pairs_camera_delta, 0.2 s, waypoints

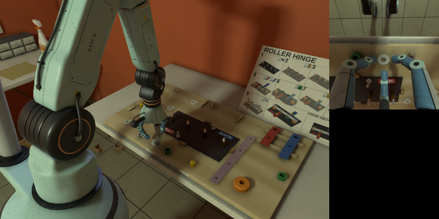R -36 102 906, 4 82 57, -32 -53 78, 40, tips 0 -28 146, 24 14 146, -24 14 146. Base. Camera 650, -4 -82 -57

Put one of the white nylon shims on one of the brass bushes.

position x=+0 y=+0 z=+0 rotation rx=+0.0 ry=-0.2 rz=+0.0 grip=+1 thumb thumb_x=+0 thumb_y=+0 thumb_z=+0 index index_x=+1 index_y=+1 index_z=+0 middle middle_x=+0 middle_y=+0 middle_z=+0 | base forward=+0 left=+0 turn_left=+0.0
